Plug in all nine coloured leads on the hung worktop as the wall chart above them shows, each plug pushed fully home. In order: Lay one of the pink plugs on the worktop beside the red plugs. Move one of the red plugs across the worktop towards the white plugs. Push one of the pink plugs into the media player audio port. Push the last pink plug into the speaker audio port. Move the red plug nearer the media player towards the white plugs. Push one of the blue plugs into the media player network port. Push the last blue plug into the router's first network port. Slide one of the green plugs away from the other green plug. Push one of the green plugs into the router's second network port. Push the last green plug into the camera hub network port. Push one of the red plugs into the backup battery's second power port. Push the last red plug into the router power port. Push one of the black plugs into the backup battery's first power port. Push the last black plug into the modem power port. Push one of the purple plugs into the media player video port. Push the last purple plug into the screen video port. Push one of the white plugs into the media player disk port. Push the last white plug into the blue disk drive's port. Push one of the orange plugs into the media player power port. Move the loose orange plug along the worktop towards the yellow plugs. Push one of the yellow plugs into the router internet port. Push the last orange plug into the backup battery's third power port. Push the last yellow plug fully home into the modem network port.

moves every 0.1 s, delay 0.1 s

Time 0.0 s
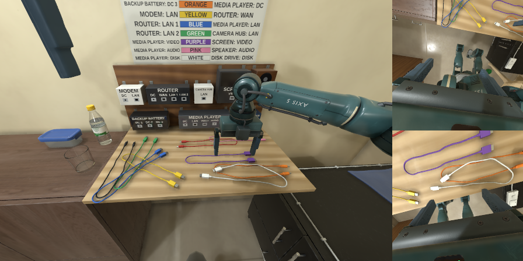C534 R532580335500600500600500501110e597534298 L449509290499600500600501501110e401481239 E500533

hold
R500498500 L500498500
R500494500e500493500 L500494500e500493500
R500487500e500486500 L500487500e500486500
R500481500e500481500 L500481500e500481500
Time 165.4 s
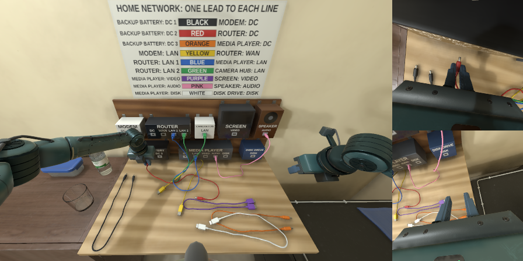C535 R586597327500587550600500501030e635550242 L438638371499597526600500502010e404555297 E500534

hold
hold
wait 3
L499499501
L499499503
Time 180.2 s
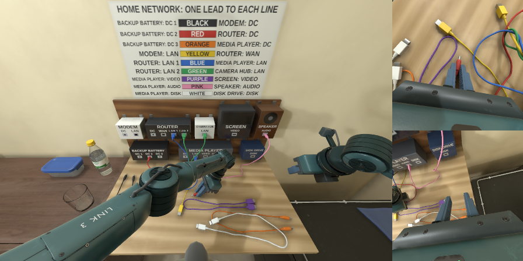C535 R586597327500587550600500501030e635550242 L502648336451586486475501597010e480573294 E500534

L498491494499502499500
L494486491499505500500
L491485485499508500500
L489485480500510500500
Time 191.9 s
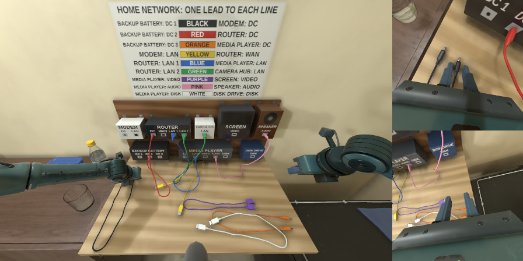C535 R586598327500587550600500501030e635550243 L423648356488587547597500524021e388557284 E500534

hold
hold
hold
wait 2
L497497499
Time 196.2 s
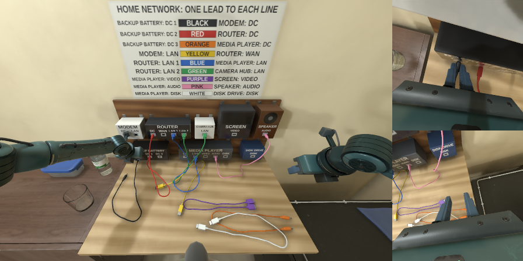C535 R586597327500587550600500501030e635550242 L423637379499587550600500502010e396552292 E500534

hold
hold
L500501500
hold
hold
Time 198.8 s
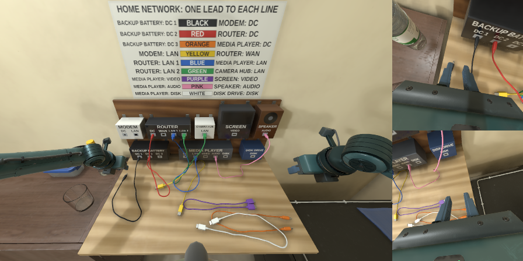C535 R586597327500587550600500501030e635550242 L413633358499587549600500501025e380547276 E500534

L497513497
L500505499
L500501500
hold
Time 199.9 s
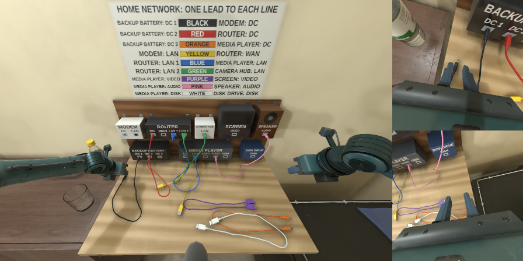C535 R586597327500587550600500501030e635550242 L411640357500587549600500499022e381550276 E500534

L499514499500506500500
L500515499500504499500
L499513500
L500510500500500500500
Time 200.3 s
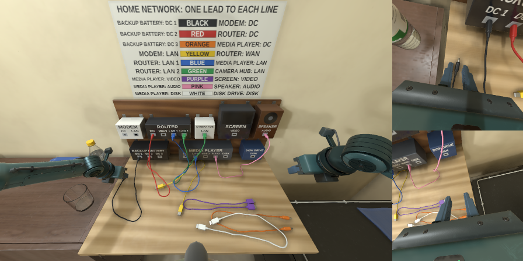C535 R586597327500587550600500501030e635550242 L411644357505587549600500490022e381552276 E500534

L500507500
hold
hold
hold
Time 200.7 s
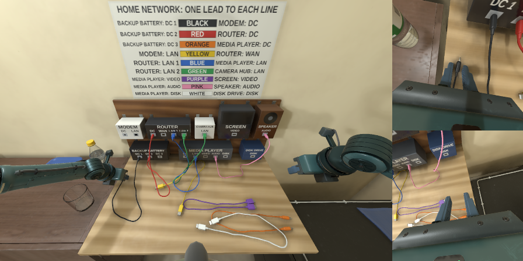C535 R586597327500587550600500501030e635550243 L410648357505587549599500490022e382553277 E500534

L500503500499500500478
hold
hold
hold
hold
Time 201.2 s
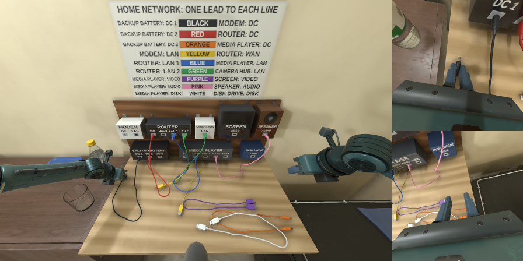C535 R586597327500587550600500501030e635550243 L410648357504587548600500490010e382553277 E500534

hold
hold
hold
L502497500
L503490500e499492500
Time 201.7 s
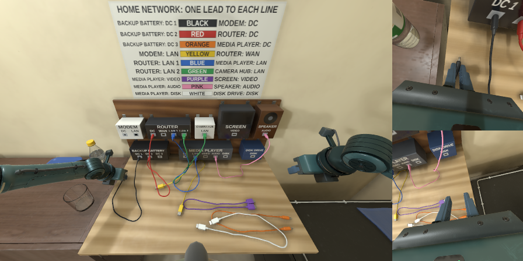C535 R586597327500587550600500501030e635550243 L410648357505587548600500490010e382553277 E500534

L501476502
L502464502501499500500
L503455505500497500500
L505450508500496500500
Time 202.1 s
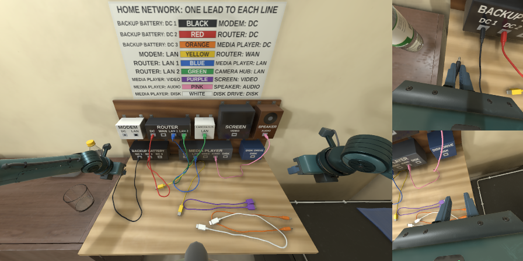C535 R586598327500587550600500501030e635550242 L411637358504587549600500491010e380549275 E500534

L507447510500496500500e498479496
L507448510500496500500e500479499
L506448510500496500500e502480501
L506451512500496500500
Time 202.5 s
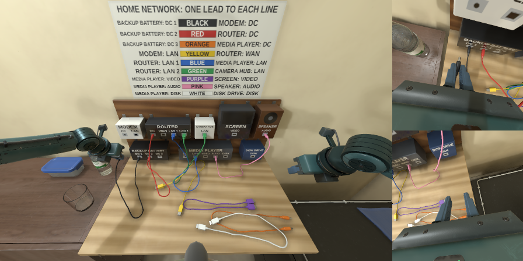C535 R586597327500587550600500501030e635550242 L413614362501587549600500497010e379540273 E500534

L505463517500497500500
L503477523500498500500
L501489521
L500496515
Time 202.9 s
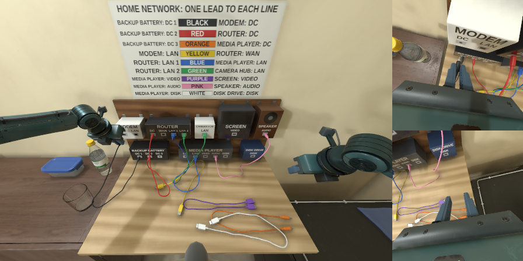C535 R586597327500587550600500501030e635550242 L415600370499587549600500501010e382534277 E500534

L500499508501500500500
hold
hold
hold
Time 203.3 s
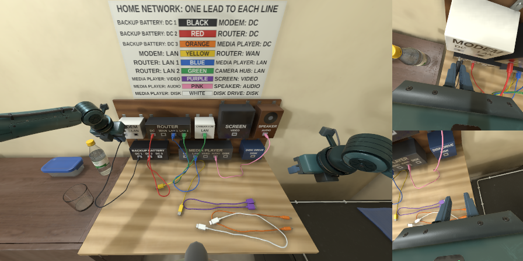C535 R586597327500587550600500501030e635550242 L415599373499587550600500501010e384534279 E500534

hold
hold
hold
hold
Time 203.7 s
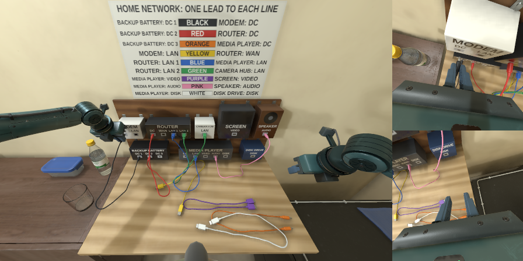C535 R586597327500587550600500501030e635550242 L415599373499587550600500501010e384534279 E500534

hold
hold
hold
hold
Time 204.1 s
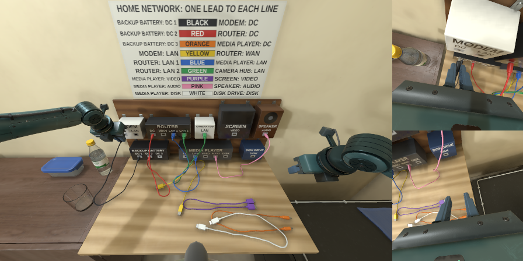C535 R586597327500587550600500501030e635550242 L415599373499587550600500501010e384534279 E500534

hold
hold
hold
hold
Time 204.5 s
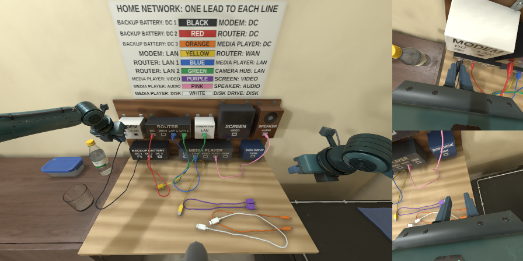C535 R586597327500587550600500501030e635550242 L415599373499587550600500501010e384534279 E500534

hold
hold
hold
hold
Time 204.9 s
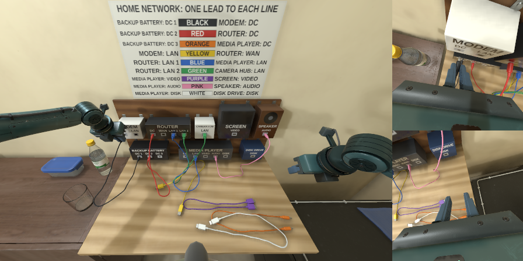C535 R586597327500587550600500501030e635550242 L415599373499587550600500501010e384534279 E500534

hold
hold
hold
hold
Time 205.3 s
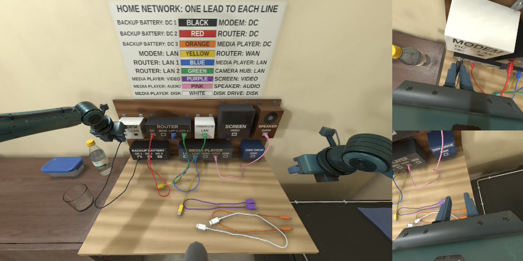C535 R586597327500587550600500501030e635550242 L415599373499587550600500501010e384534279 E500534

hold
L499500502
L498499503
L497499504
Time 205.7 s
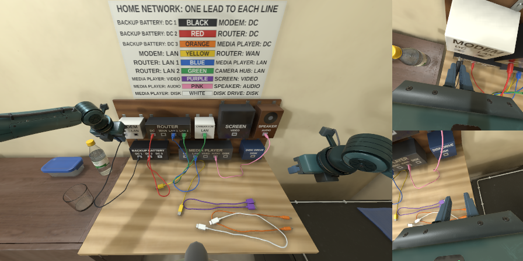C535 R586597327500587550600500501030e635550242 L415599373499587550600500501010e384535279 E500534

L497499505
L498500505
L499500505
L499500506
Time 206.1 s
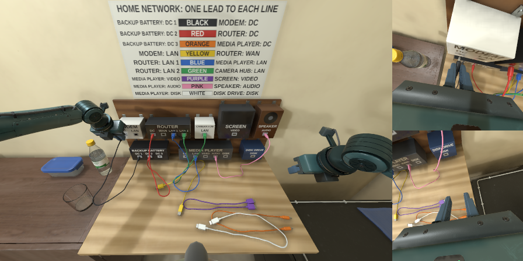C535 R586597327500587550600500501030e635550242 L414599375499587550600500501010e385535280 E500534

L500500506
L500500505
L500500506
L500500507
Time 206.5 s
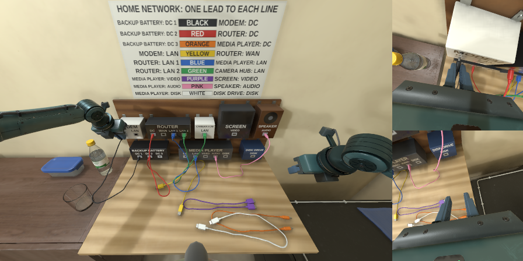C535 R586597327500587550600500501030e635550243 L414599377499587549600500501010e386535282 E500534

L500500508
L500500509
L500500510
L500500512
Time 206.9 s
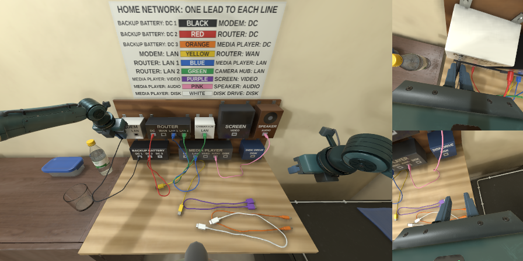C535 R586597327500587550600500501030e635550243 L414599379499587548600500501010e387535284 E500534

L500500511
L500500512
L500500514
L500502503500500500500
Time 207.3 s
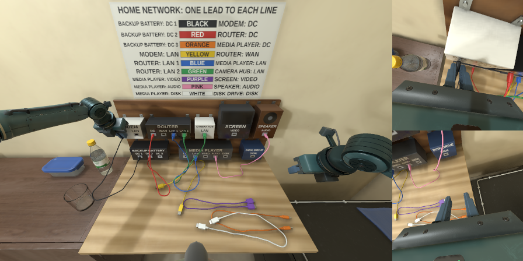C535 R586597327500587550600500501030e635550244 L414599380499588547600500501010e388536286 E500534

L500501503502500500500
hold
hold
hold
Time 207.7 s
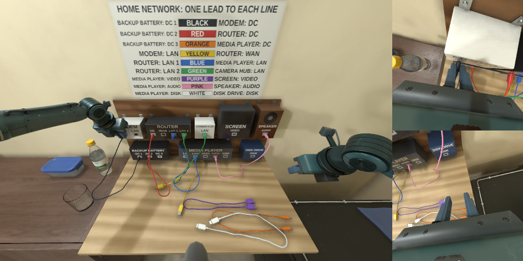C535 R586597327500587550600500501030e635550243 L414599379499588548600500501010e388536284 E500534

hold
L500501501500500500500
hold
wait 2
L500500500
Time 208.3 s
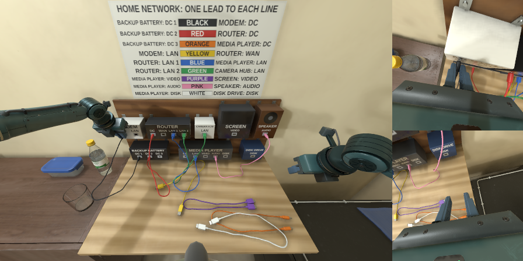C535 R586597327500587550600500501030e635550243 L414599379499588548600500501010e387536284 E500534

hold
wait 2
R500500500500500500503 L500500500500500500512
hold
hold
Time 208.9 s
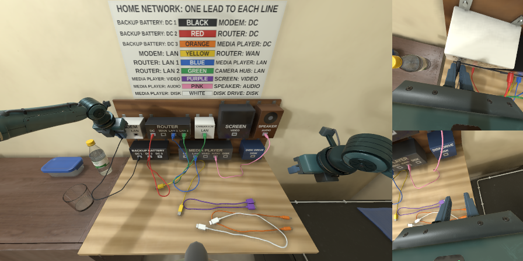C535 R586597327500587550600500501033e635550242 L414599379499588548600500501010e387536284 E500534

hold
hold
R498502500500502500500 L500498498501500500500
R496505500500505500500 L500494495502500500500
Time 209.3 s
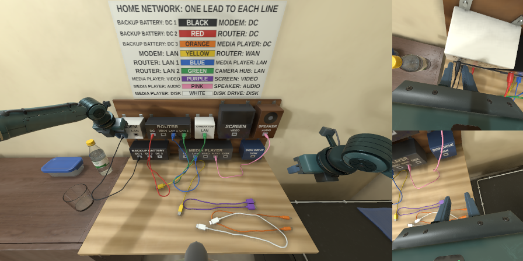C535 R586597327500587550600500501033e635550242 L414599379499588548600500501022e387536284 E500534

R493510500500510500500 L500490485
R491514501500515500500 L500487472
R489516501500518500500 L502490460
R488516501500518500500 L504495452500500500508
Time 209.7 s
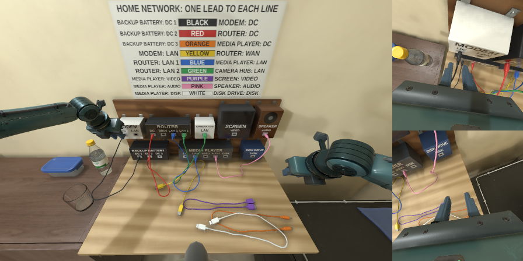C535 R583602327508587549599500484033e634557247 L414595370499587550600500501022e383534278 E500534

R488517501500519500500 L506500447e479502465
R488517501500519500500 L508502446e481502464
R488517501500519500500 L509505446
R488517501500518499500 L509505447499500500500
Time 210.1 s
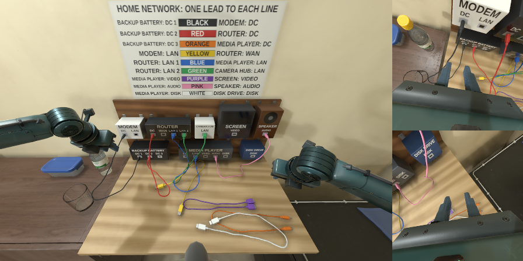C535 R578609327521587545591500458033e627569257 L417594348499587550600500501030e374535263 E500534

R487517500500518499500 L508505450
R487516499500518500500 L507504457
R487517499500518500500 L505503468
R487517500500518500500 L504502479
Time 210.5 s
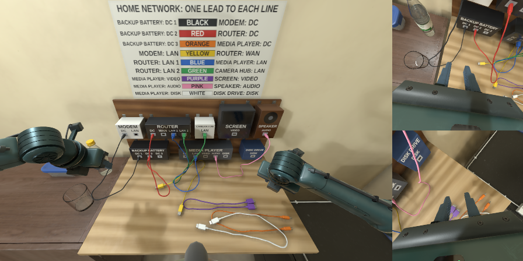C535 R572616327532587538576500435033e618580266 L420596329499587550600500501030e369539249 E500534

R487517500500519500500 L502502489
R487517500500519500500 L501501496
R487517500500518500500e481505517
R486517500500518500500e487493522
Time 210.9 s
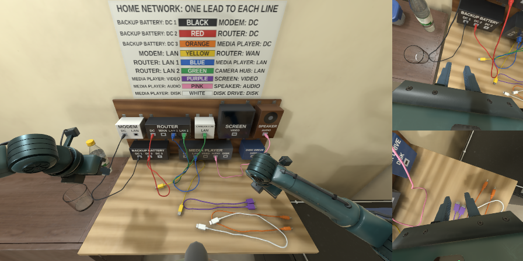C535 R567623327542587528555500417033e607589272 L421596324499587549600500501030e368541245 E500534

R487518500500518500500e488490522
R487521499500518500500e485496518
R487523499500518500500e482503513
R487525499500517500500e480510508
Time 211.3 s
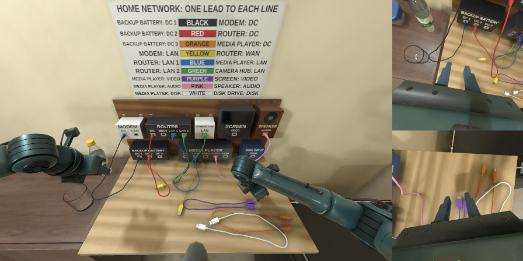C535 R562630327548586517534499406033e601587281 L421596324499587549600500501030e368541245 E500534

R490521499500513501500
R493515499500508501500
R497508500500504500500
R499503500
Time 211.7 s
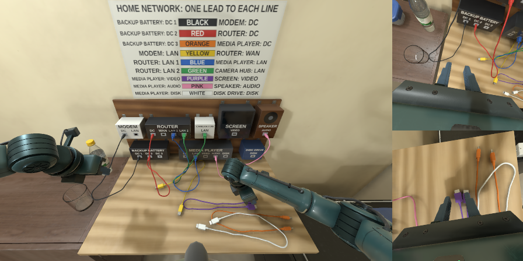C535 R558639327550586507515499401033e594591283 L421596325499587549600500501030e368541245 E500534

hold
hold
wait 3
R501500500500500500485
R503501500
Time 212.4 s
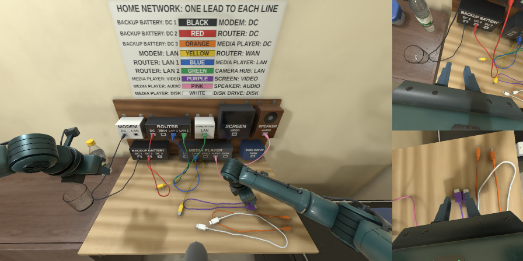C535 R557640327550586507514499401033e593591283 L421596325499587549600500501030e368541245 E500534

R504502501
R505503501500499501500
R505503501
R506503501
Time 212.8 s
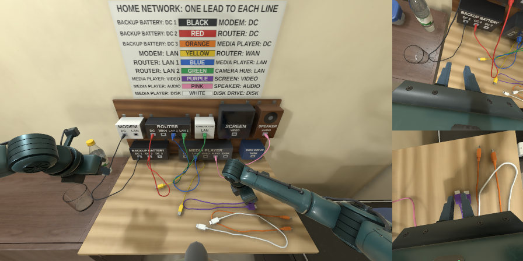C535 R559640327550587507515499401018e595591282 L421596325499587549600500501030e368541245 E500534

R506503501
R505502501501499500500
R505502501
R505502501
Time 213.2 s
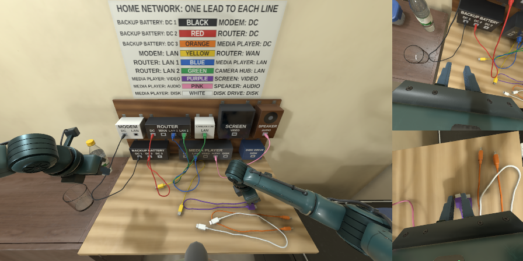C535 R561642327549587508516500401018e596591281 L421596325499587549600500501030e368541245 E500534

R505503501
R505503501500499500500
R506503501
R505502501
